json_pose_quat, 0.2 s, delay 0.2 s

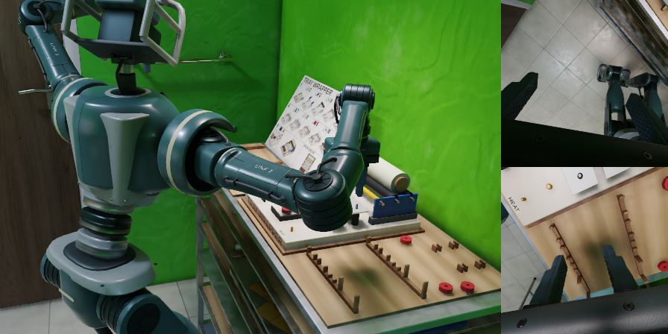R 282 -438 180, 0 0 -100, 77 -64 0, 46. L 357 412 328, 0 0 -100, 0 -100 0, 110. Base. Camera -633 -933 640, 71 60 -37, 66 -75 3
{"right": {"position": [0.282, -0.438, 0.180], "rotation": [0.001, 0.906, 0.423, -0.002], "gripper": 0.046}, "left": {"position": [0.357, 0.412, 0.328], "rotation": [0.000, 1.000, 0.000, 0.000], "gripper": 0.110}, "base": [0.000, 0.000, 0.000]}

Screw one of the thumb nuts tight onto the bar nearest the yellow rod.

{"right": {"position": [0.320, -0.458, 0.154], "rotation": [0.001, 0.870, 0.493, -0.002], "gripper": 0.039}, "left": {"position": [0.356, 0.412, 0.328]}}
